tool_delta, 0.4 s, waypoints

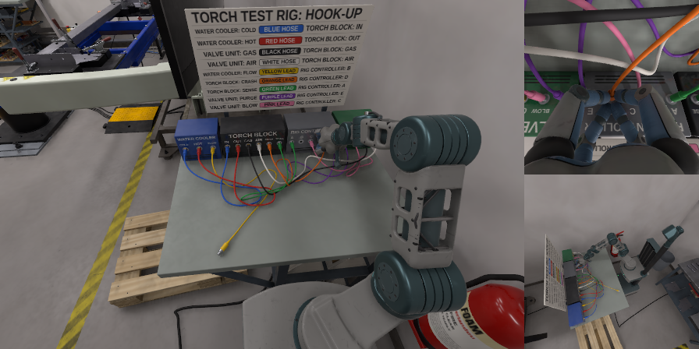R 255 598 709, -7 71 70, -76 -49 43, 6, tips 0 -16 156, 19 0 157, 0 9 152, -10 0 153. Base. Head -6 49. Camera 687, 0 75 66, 100 0 0

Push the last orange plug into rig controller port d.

R497502504500500500494t500520488i466500477m500478483r523500483 B500500500 E500500
